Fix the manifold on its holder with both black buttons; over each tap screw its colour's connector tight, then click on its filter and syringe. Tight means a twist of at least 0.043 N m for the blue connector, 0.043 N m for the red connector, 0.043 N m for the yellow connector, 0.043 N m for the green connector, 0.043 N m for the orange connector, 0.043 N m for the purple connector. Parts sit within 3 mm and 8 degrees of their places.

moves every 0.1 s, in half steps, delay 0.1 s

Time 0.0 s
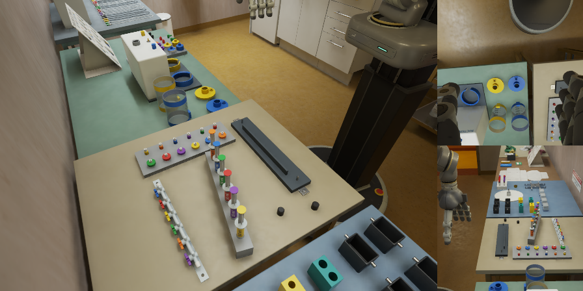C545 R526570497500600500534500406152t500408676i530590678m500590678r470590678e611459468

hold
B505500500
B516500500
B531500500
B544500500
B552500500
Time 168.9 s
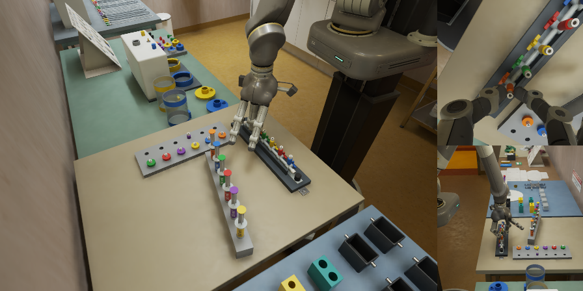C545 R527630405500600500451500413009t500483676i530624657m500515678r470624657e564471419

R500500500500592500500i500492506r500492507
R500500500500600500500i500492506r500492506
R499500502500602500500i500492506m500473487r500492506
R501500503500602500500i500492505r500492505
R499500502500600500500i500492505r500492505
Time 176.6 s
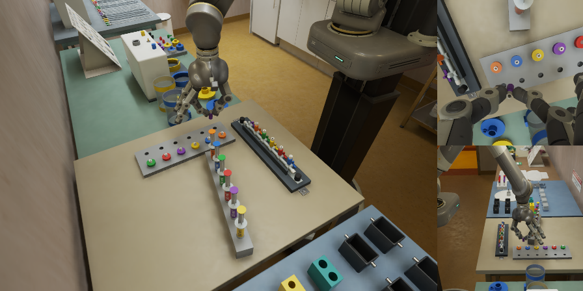C545 R496620410498600498405497470007t500484675i530600674m500514677r470604672e558473420

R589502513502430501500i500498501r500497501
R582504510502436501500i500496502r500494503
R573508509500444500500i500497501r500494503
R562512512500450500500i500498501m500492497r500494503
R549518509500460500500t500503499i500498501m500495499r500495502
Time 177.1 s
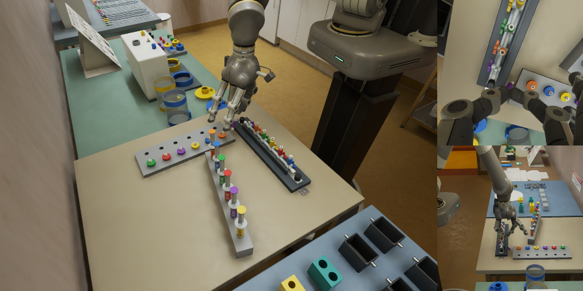C545 R517622414497600497438496421000t500488674i530597675m500508675r470599675e565466429

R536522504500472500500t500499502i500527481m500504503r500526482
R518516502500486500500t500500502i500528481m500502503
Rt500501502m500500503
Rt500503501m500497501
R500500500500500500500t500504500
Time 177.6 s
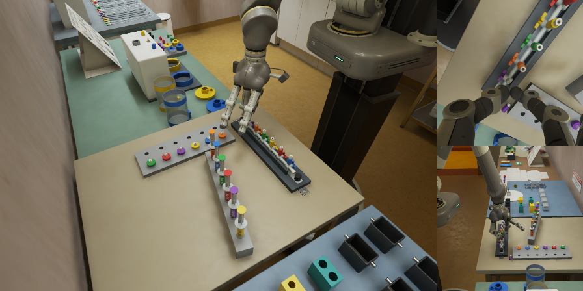C545 R522625414497600496450495414000t500487676i530624658m500509678r470623658e564466430

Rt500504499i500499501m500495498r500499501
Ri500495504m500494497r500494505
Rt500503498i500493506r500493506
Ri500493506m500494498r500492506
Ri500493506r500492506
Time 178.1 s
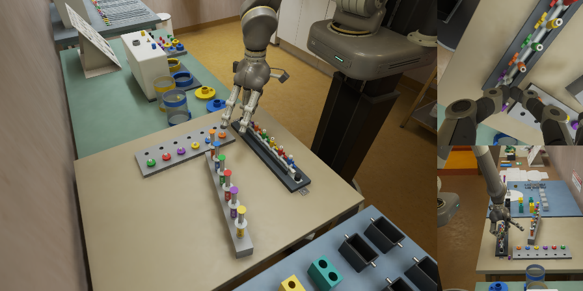C545 R522625414497600496450495414000t500489676i530619662m500508678r470618662e563467430

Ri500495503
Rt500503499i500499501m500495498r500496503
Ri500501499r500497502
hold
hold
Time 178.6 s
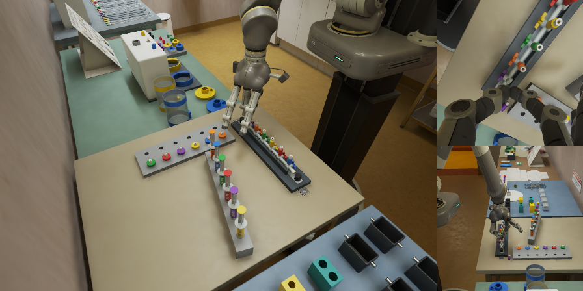C545 R522625414497600496450495414000t500488676i530613666m500508678r470611667e564467430

Rt500503499m500496498
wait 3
Rt500502499
Ri500505496
Rt500497501m500502501r500501500
Rt500479506m500523506r500505497
